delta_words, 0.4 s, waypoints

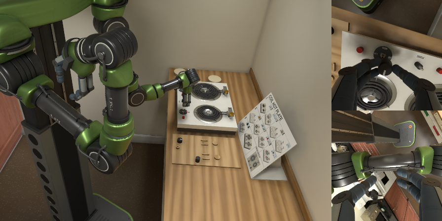R -232 453 663, -40 88 24, 75 47 -46, 40, tips 0 -29 145, 12 28 146, -12 28 146. L 185 1056 1433, 0 100 -1, -15 1 99, 21, tips 0 18 145, 12 -19 146, -12 -21 146. Base. Camera 2049, 4 62 79, 100 -6 0

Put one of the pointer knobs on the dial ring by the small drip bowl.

R right 5 up 1 away 7 tipaway 0 open 1t500500500i500500500m500500500 L right 3 down 4 away 4 tipaway 0 close 15t500491497i500507497m500507498 B498483499
